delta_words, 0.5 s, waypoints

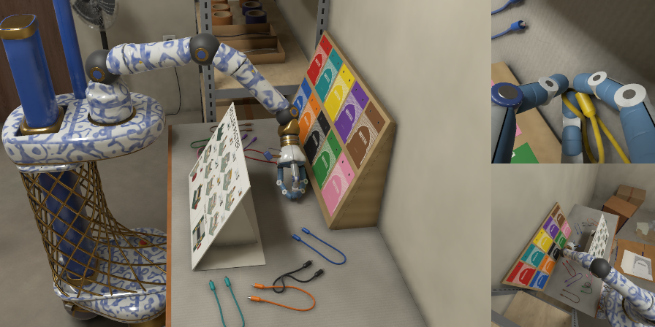R 142 939 1182, 6 70 -72, -7 72 69, 7, tips 0 -14 146, 10 3 147, -10 4 146. Base. Camera 963, 0 57 82, 100 1 0

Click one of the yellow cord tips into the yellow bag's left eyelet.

R down 3 near 1 tipaway 0 close 7t500500500i490499496m510500496 B500500500
